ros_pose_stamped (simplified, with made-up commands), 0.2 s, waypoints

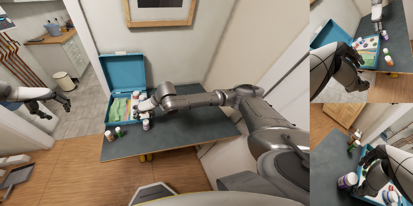R 503 -34 128, 11 -2 -99, 19 98 0, 59, tips 12 13 134, 25 89 135, 7 89 135, -11 43 71. L 490 337 284, 0 0 -100, -55 83 0, 48, tips 13 -19 134, 25 -83 135, 7 -83 135, -11 -83 131. Base. Head -12 46. Camera 134 -15 633, 68 -14 -72, -20 -98 0
right_pose: {position: {x: 0.5028, y: -0.0337, z: 0.1283}, orientation: {x: 0.095, y: 0.994, z: -0.004, w: 0.054}}
right_gripper: {position: 0.0595}
right_thumb: {thumb_x: 0.0124, thumb_y: 0.0129, thumb_z: 0.1337}
right_index: {index_x: 0.0255, index_y: 0.0887, index_z: 0.1354}
right_middle: {middle_x: 0.0066, middle_y: 0.0885, middle_z: 0.1355}
right_ring: {ring_x: -0.0107, ring_y: 0.0431, ring_z: 0.0712}
left_pose: {position: {x: 0.4898, y: 0.3372, z: 0.2843}, orientation: {x: 0.289, y: -0.957, z: 0.000, w: 0.001}}
left_gripper: {position: 0.0480}
left_thumb: {thumb_x: 0.0133, thumb_y: -0.0186, thumb_z: 0.1343}
left_index: {index_x: 0.0246, index_y: -0.0829, index_z: 0.1352}
left_middle: {middle_x: 0.0065, middle_y: -0.0827, middle_z: 0.1350}
left_ring: {ring_x: -0.0114, ring_y: -0.0830, ring_z: 0.1313}
base: {forward: 0.0000, left: 0.0000, turn_left: 0.000}
head: {pan: -0.202, tilt: 0.799}

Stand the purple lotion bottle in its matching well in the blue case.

right_pose: {position: {x: 0.5011, y: -0.0333, z: 0.1257}, orientation: {x: 0.094, y: 0.994, z: -0.004, w: 0.053}}
right_gripper: {position: 0.0600}
right_thumb: {thumb_x: 0.0123, thumb_y: 0.0131, thumb_z: 0.1337}
right_index: {index_x: 0.0260, index_y: 0.0893, index_z: 0.1359}
right_middle: {middle_x: 0.0065, middle_y: 0.0887, middle_z: 0.1355}
right_ring: {ring_x: -0.0107, ring_y: 0.0431, ring_z: 0.0713}
left_pose: {position: {x: 0.4899, y: 0.3373, z: 0.2843}, orientation: {x: 0.289, y: -0.957, z: 0.000, w: 0.001}}
left_thumb: {thumb_x: 0.0132, thumb_y: -0.0186, thumb_z: 0.1343}
left_middle: {middle_x: 0.0065, middle_y: -0.0825, middle_z: 0.1350}
left_ring: {ring_x: -0.0114, ring_y: -0.0830, ring_z: 0.1312}
base: {forward: -0.0001, left: 0.0000, turn_left: 0.000}
